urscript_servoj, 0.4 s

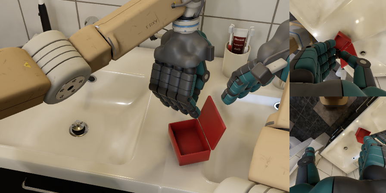R joints 87 -8 38 -164 117 124, 632 79 1193, 0 0 -100, 0 100 0, 156, tips 0 -96 181, 43 93 184, 14 93 184, -14 93 184, -43 93 184. L joints 56 30 40 -140 108 10, 643 344 993, -13 -28 -95, 96 20 -18, 12, tips 0 21 179, 43 -18 183, 14 -18 183, -14 -18 183, -43 -18 183. Torso joints 613. Camera 216 -142 1666, 37 59 -72, 84 -54 -1
servoj([1.5252, -0.1432, 0.6581, -2.8642, 2.0335, 2.1608]) # right
rq_move(0) # right
set_thumb([0.000, -0.096, 0.181]) # right
set_index([0.043, 0.093, 0.184]) # right
set_middle([0.014, 0.093, 0.184]) # right
set_ring([-0.014, 0.093, 0.184]) # right
set_little([-0.043, 0.093, 0.184]) # right
servoj([0.9833, 0.5160, 0.7034, -2.4482, 1.8800, 0.1692]) # left
rq_move(235) # left
set_thumb([0.000, 0.021, 0.179]) # left
set_index([0.043, -0.018, 0.183]) # left
set_middle([0.014, -0.018, 0.183]) # left
set_ring([-0.014, -0.018, 0.183]) # left
set_little([-0.043, -0.018, 0.183]) # left
set_torso([0.613])

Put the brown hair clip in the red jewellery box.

servoj([0.9650, 0.5113, 0.7232, -2.4028, 1.8980, 0.4840]) # left
rq_move(255) # left
set_thumb([0.000, 0.007, 0.174]) # left
set_index([0.043, -0.012, 0.181]) # left
set_middle([0.014, -0.010, 0.180]) # left
set_ring([-0.014, -0.010, 0.180]) # left
set_little([-0.043, -0.012, 0.181]) # left
